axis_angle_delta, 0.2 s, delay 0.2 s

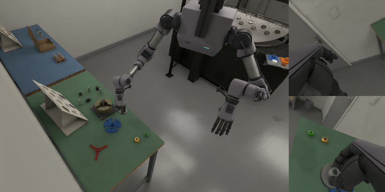R 420 -352 122, 2 2 -100, 79 61 2, 19, tips 15 27 124, 22 62 126, 5 61 125, -12 42 57, -27 39 52. L 440 270 409, 0 0 -100, -100 0 0, 96, tips 15 12 123, 26 -105 124, 5 -106 125, -16 -106 122, -40 -102 103. Base. Camera 1138 142 1193, -63 -28 -72, -46 88 5

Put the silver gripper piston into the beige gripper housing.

right position: -0.1 -9.1 3.5; rotation: -0.01 -0.01 -1.00 8.0; gripper: 0.4; thumb: 0.1 1.4 -0.4; index: -0.1 -0.8 -0.2; middle: 0.0 -0.7 -0.2; ring: 0.0 0.1 -0.1; little: 0.0 0.1 -0.1
left position: 0.0 0.0 0.0; rotation: 0.98 -0.09 0.15 0.1
base: 0.0 0.0 0.0
